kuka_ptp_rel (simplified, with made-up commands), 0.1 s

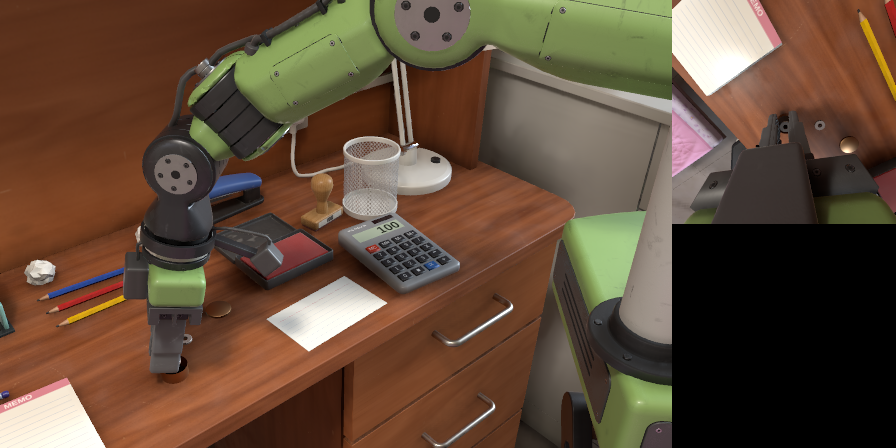R joints -83 75 -3 59 -10 35 -20, 64 572 792, -8 20 -98, 94 34 0, 16. Torso joints 236. Camera -459 350 1285, 85 7 -53, 9 -100 0

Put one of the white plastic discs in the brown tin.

PTP_REL {A1 -0.04, A2 0.07, A3 0.02, A4 -0.06, A5 0.03, A6 0.01, A7 0.03}
GRIP(30.6)
